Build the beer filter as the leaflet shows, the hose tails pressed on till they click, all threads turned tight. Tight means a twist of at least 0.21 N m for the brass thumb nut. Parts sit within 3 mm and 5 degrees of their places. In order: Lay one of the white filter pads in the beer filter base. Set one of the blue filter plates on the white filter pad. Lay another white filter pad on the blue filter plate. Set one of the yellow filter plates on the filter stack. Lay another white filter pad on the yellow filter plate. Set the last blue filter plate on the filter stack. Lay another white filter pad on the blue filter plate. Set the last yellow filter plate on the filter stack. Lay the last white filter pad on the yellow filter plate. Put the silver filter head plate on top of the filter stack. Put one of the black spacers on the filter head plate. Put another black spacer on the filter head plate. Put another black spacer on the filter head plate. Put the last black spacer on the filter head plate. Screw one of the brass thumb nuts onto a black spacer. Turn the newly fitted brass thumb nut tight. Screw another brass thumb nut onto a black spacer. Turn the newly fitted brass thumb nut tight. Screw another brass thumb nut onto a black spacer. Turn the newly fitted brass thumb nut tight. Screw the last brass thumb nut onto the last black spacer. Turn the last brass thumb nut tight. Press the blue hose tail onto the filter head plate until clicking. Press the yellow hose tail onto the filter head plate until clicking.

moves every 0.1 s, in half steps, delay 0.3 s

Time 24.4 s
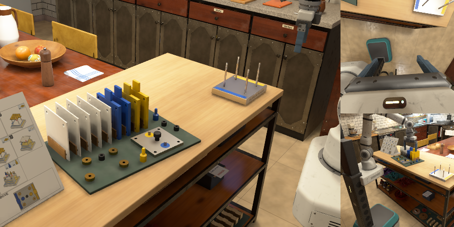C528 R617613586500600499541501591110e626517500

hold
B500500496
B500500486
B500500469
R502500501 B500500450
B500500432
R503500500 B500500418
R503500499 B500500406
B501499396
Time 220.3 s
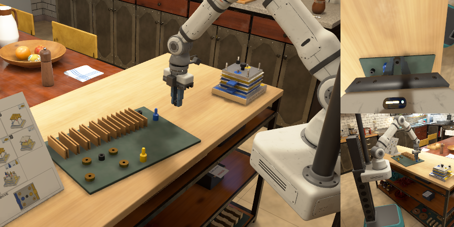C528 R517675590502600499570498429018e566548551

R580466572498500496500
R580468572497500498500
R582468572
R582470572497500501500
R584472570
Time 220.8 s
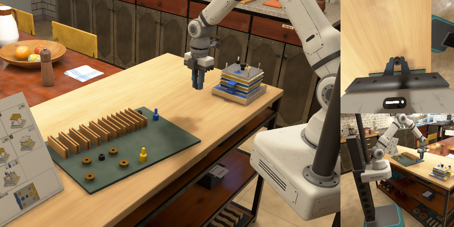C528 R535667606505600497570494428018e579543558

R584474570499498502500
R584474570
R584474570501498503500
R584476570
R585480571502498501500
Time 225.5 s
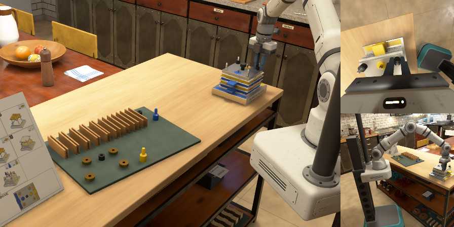C528 R605668665500600499571499430018e615559587

hold
hold
R500502500500500500512
hold
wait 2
R501490498
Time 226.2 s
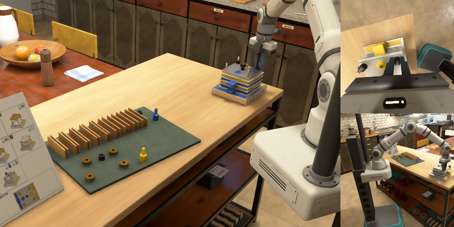C528 R605668665500600499571499430018e615559587

R501476498
R497456498500500500504
R488442492
R466440479498498499500
R437452462
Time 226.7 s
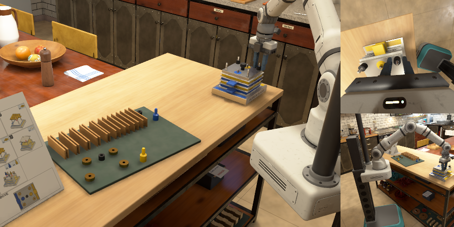C528 R605667665500600499571499430030e615558587

R412470449496496500500
R402488442496494500500
R398498440496494500500
R398504440496494500500
R398508440494494498500
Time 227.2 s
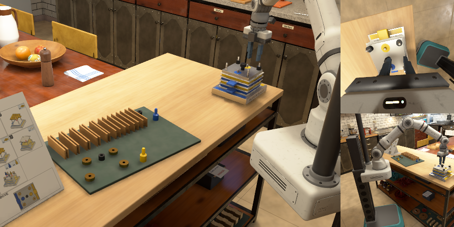C528 R597655660501600499572498430034e610550580

R400512441494494498500
R400516441497494498500
R400516441497496498500
R400518441498496496500
R399520443498496496500
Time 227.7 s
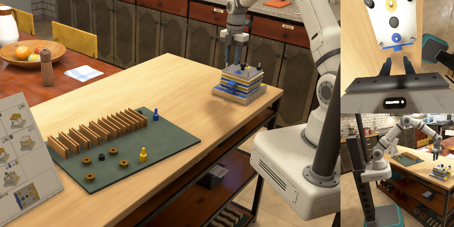C528 R569656644503600494576494435034e597547573

R400522441499496497500
R402524442499496497500
R403526443501496498500
R402528445501496498500
R402530445503496499500
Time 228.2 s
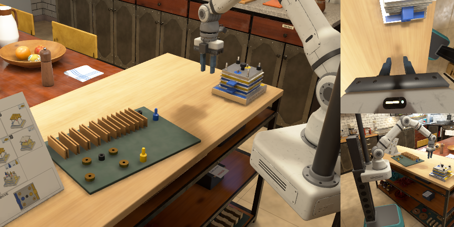C528 R543661629506600493578490438034e583550568

R402532445503496499500
R401534447503496502500
R400536448502496504500
R399538450504496505500
R398540452505498508500
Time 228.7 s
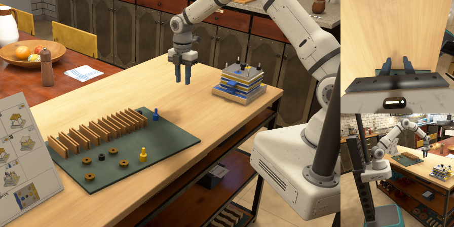C528 R519668615509599495580490441034e568556563

R400540453504498509500
R405540456504498509500
R421534464504496509500
R443526473
R469514485
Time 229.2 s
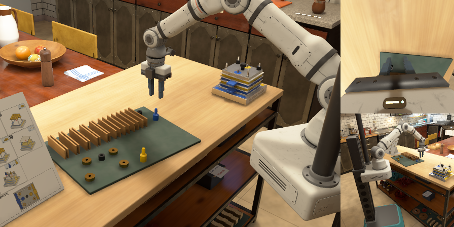C528 R493678602505600498582495442034e554567557

R487506494501500503500
hold
hold
hold
hold
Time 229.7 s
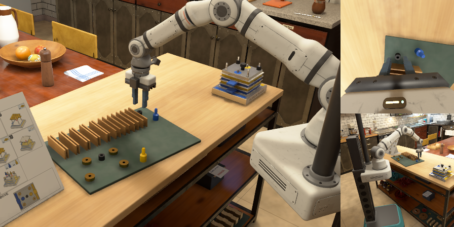C528 R481684596501600500583499444034e547575554

R501508498
R500518496
R500532493
R499540494
R500538496
R501528498
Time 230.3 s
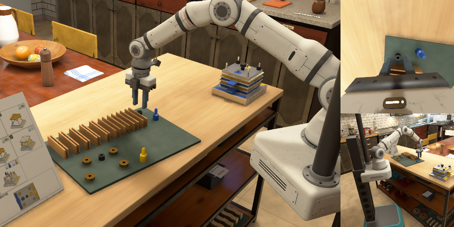C528 R481685596500600500583500444034e547575554

R500512500
hold
hold
R500500500500500500466
hold
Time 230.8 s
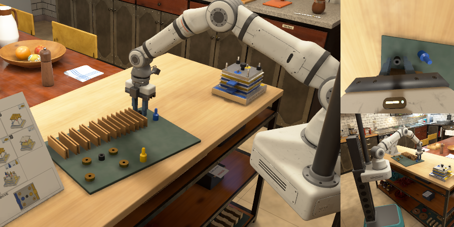C528 R481693595500600500583500444034e545579555

hold
hold
hold
hold
hold
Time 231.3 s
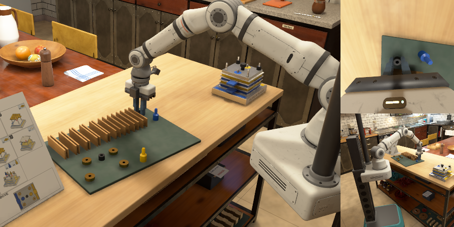C528 R481693595500600500583500444019e545580555

hold
R500484500
R503468502
R516442512
R533428526501500498500
R550424544504498498500
R564432555505498496500
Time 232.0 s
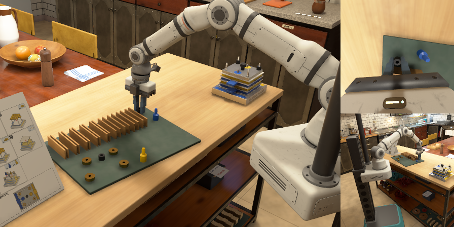C528 R481689596500600500583500444019e546578554

R573440563505498496500
R580444565505498496500
R581448566506498499500
R582452564506498499500
R582454564
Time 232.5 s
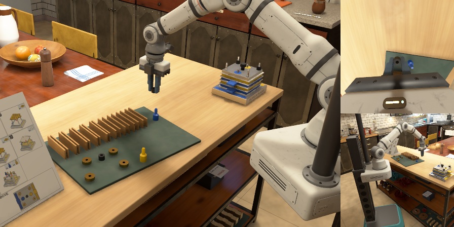C528 R495672608502600503584501445019e556564557

R585458564503498499500
R587460565
R588462563502500501500
R589466561499500502500
R590470560499502502500
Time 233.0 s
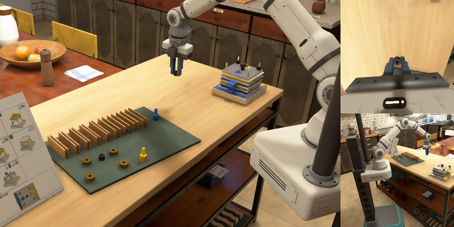C528 R516660625502600507585502447019e569554562

R591472562496502502500
R592474561496502502500
R592480561496502502500
R593486559496502500500
R593494562496504500500
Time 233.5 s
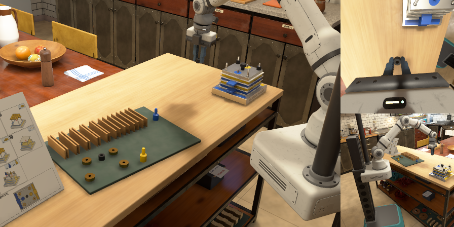C528 R539652640499600505584503446019e583549567

R592502561496504500500
R582520554496502500500
R567534543497500498500
R540542526
R516536512
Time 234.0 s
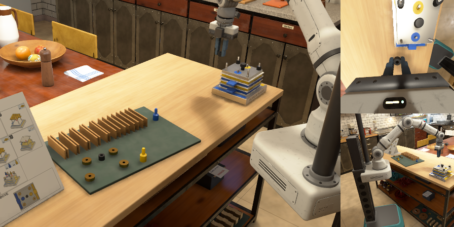C528 R562650656499600501583502444019e594551576

R502520501
R498508499500502500500
hold
hold
hold
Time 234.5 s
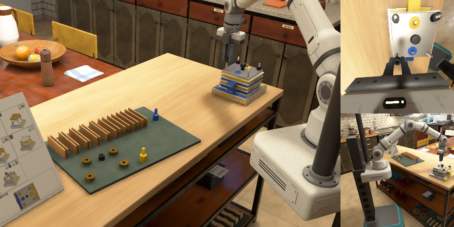C528 R569658660500600500583500444019e597557582

R501500498
R501504498498500499500
R500510500499500497500
R500512500
R500512500
R500510500
R500512500
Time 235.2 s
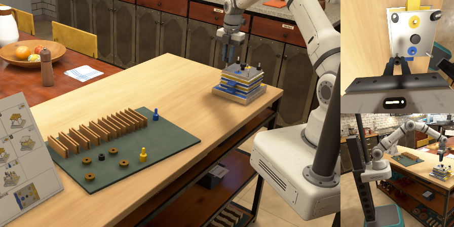C528 R569659660500600499582499443019e597558582

R500512500
R501512498
R501512498
R500512500
R500512500
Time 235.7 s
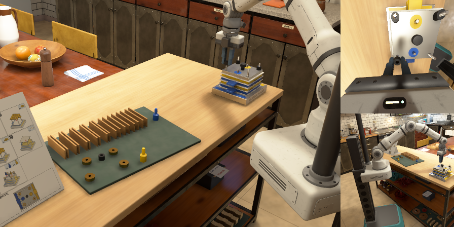C528 R569663660501600499582499443019e597559583

R500512500
R500512500
R500510500
R500508500
R501508498
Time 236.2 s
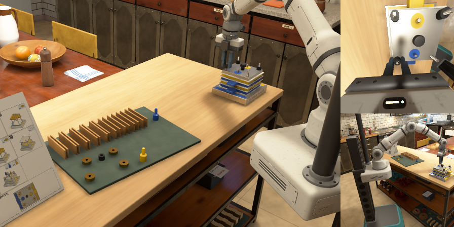C528 R569665660501600499582499443019e596560584

R501508498
hold
hold
hold
R502502501
